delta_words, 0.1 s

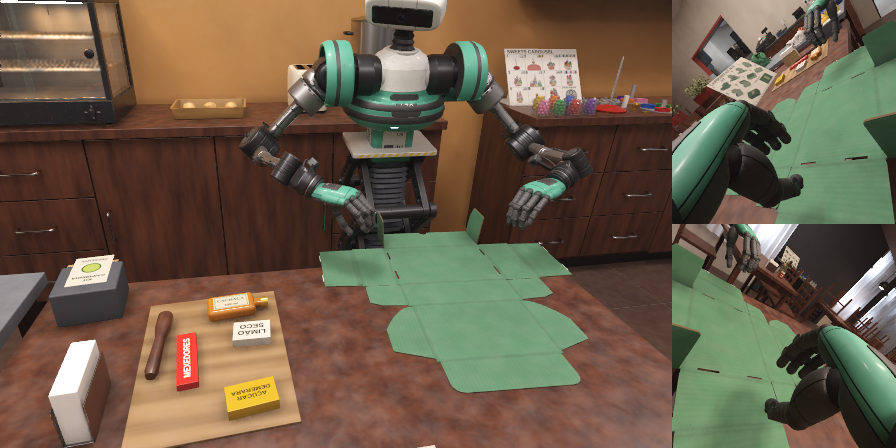R 64 468 952, 42 89 -15, 84 -45 -30, 39, tips 15 20 125, 21 74 125, 4 74 125, -13 75 121, -28 77 110. L 466 472 1002, -37 90 -24, 75 44 49, 39, tips 15 -20 124, 21 -74 126, 4 -74 125, -13 -75 122, -28 -77 110. Base. Camera 1331, 1 44 90, 100 -2 0

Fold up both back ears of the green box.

R right 8 down 21 near 49 tipnear 1 cw 2 tipright 1 close 4t500502500i500500500m500499500r500499500l501498500 L right 12 down 21 near 48 tipnear 1 ccw 2 tipleft 1 close 4t500498500i500502500m500501500r500501500l500502500 B500500500
